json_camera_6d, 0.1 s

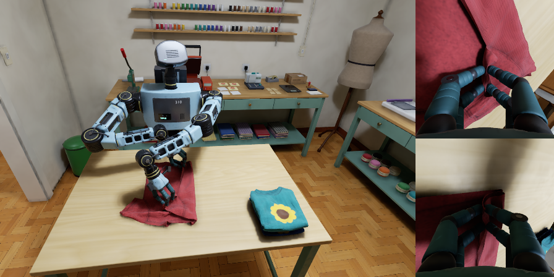R -140 137 1211, 44 77 47, 89 -43 -13, 0, tips 19 -9 129, 19 7 129, -19 9 130, -19 -7 129. L -178 273 984, 35 87 35, 77 -6 -63, 2, tips 19 11 130, 19 -7 129, -19 -8 129, -19 9 130. Base. Camera 788, 4 -85 -53
{"right": {"position": [-0.140, 0.137, 1.211], "rotation": [-0.104, -0.474, 0.874, 0.894, -0.430, -0.127], "gripper": 0.000, "thumb": [0.019, -0.009, 0.129], "index": [0.019, 0.007, 0.129], "middle": [-0.019, 0.009, 0.130], "ring": [-0.019, -0.007, 0.129]}, "left": {"position": [-0.178, 0.273, 0.984], "rotation": [0.529, -0.498, 0.687, 0.771, -0.057, -0.635], "gripper": 0.002, "thumb": [0.019, 0.011, 0.130], "index": [0.019, -0.007, 0.129], "middle": [-0.019, -0.008, 0.129], "ring": [-0.019, 0.009, 0.130]}, "base": [0.000, 0.000, 0.000]}

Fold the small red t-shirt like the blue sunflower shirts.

{"right": {"position": [-0.140, 0.136, 1.210], "rotation": [-0.104, -0.475, 0.874, 0.894, -0.431, -0.127], "gripper": 0.010, "thumb": [0.019, -0.016, 0.131], "index": [0.019, 0.015, 0.131], "middle": [-0.019, 0.015, 0.131], "ring": [-0.019, -0.016, 0.131]}, "left": {"position": [-0.178, 0.271, 0.983], "rotation": [0.529, -0.498, 0.687, 0.771, -0.057, -0.635], "gripper": 0.019, "thumb": [0.019, 0.017, 0.131], "index": [0.019, -0.017, 0.131], "middle": [-0.019, -0.018, 0.131], "ring": [-0.019, 0.017, 0.131]}, "base": [0.000, 0.000, 0.000]}
